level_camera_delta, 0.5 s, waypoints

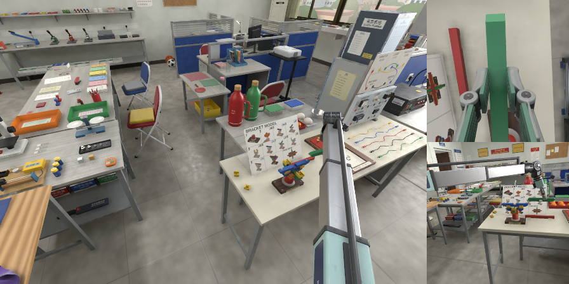R 653 711 825, 32 94 12, 34 1 -94, 19. Base. Camera 926, 0 63 78, 100 0 0

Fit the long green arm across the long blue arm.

R418476452500574500482 B500500500
